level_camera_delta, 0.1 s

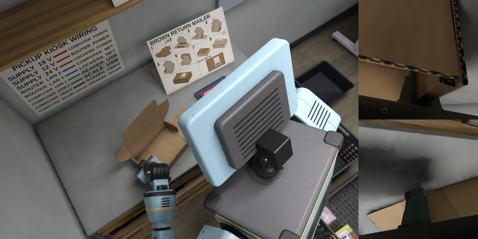R 24 1300 595, -39 92 8, -56 -17 -81, 0. L -253 1299 458, -48 79 38, -61 1 -79, 9. Base. Camera 2134, -6 88 47, 100 6 0

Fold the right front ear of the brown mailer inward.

R478501526499500498500 L500500500500500500491 B500500500
